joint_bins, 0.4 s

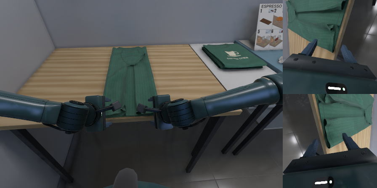R joints 90 38 -115 123 -153 60 12, 478 -84 36, 67 22 -71, 72 2 69, 79. L joints 100 37 -124 123 -151 55 19, 480 90 47, 66 -23 -72, -73 1 -68, 79. Torso joints 348. Base. Head -5 42. Camera 112 -8 463, 74 -7 -67, -9 -100 0

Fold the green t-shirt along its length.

123 126 127 119 123 122 128 183 113 127 130 120 115 128 129 183 128 128 128 128 128 128
